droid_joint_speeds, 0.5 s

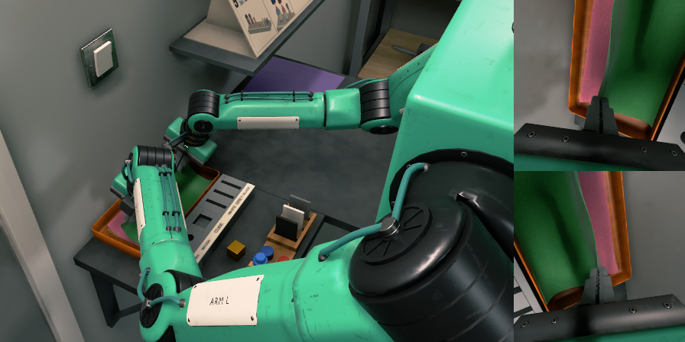R joints 30 22 -39 74 23 -67 -60, 690 -231 55, 39 -1 -92, 92 0 39, 2. L joints 42 -1 -60 56 17 -68 -38, 688 -41 57, 40 -1 -92, -92 1 -40, 2. Torso joints 845. Base. Camera 95 525 947, 33 -64 -69, -88 -47 2

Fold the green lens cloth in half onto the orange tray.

[0.08, -0.07, -0.01, -0.22, 0.02, 0.08, -0.07, 1.00, 0.06, -0.09, 0.02, -0.28, 0.03, 0.15, -0.07, 1.00, 0.000, 0.000, 0.000, 0.000]
